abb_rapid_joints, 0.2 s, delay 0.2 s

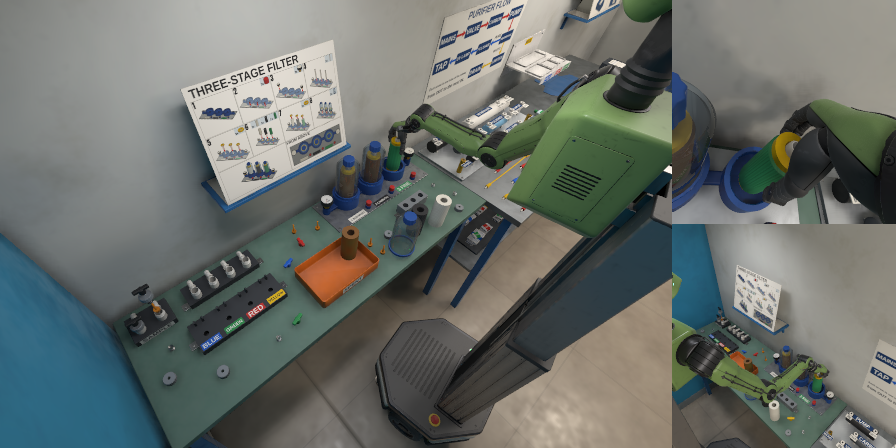R joints 24 19 65 -58 30, 604 -375 152, 0 0 -100, 83 -55 0, 73, tips 15 3 125, 24 91 125, 6 91 126, -10 40 63. Torso joints 936. Base. Camera 108 692 1010, 38 -52 -77, -78 -62 3
MoveAbsJ [24.2,19.4,65.0,-57.6,30.5], vmax, fine, tool0;
g_MoveTo 73.4;
Set_thumb [14.9,2.5,124.5];
Set_index [24.2,90.9,125.4];
Set_middle [5.7,91.0,125.8];
Set_ring [-10.0,40.4,63.2];
Set_torso [936.2];
Set_base [0.0,0.0,0.0];

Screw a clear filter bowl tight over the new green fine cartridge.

MoveAbsJ [24.2,19.5,65.9,-58.3,30.5], vmax, fine, tool0;
g_MoveTo 73.1;
Set_thumb [14.9,3.2,124.5];
Set_index [24.2,91.2,125.4];
Set_middle [5.6,91.9,125.8];
Set_ring [-10.0,39.9,66.2];
